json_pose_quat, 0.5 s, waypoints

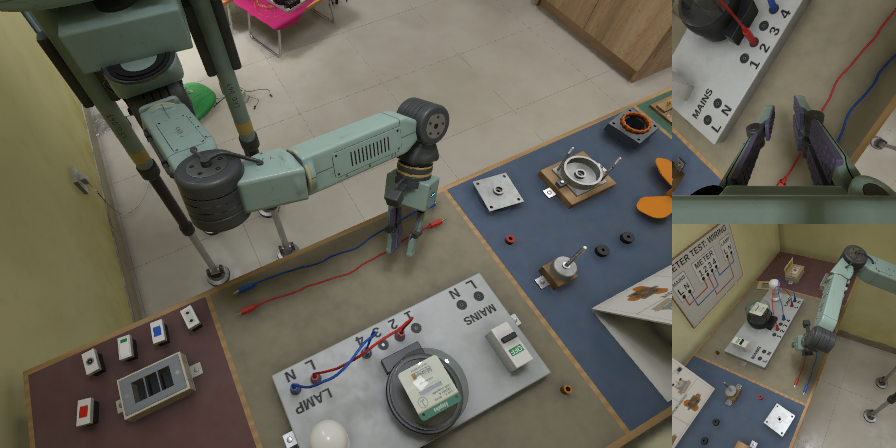R 630 371 91, 47 -26 -84, -75 -63 -22, 24. Base. Camera 958 147 836, -49 13 -86, 33 94 -4
{"arm": {"position": [0.630, 0.371, 0.091], "rotation": [0.009, 0.858, -0.431, 0.279], "gripper": 0.024}, "base": [0.000, 0.000, 0.000]}

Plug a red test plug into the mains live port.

{"arm": {"position": [0.576, 0.469, 0.074], "rotation": [-0.018, 0.811, -0.584, 0.023], "gripper": 0.027}}
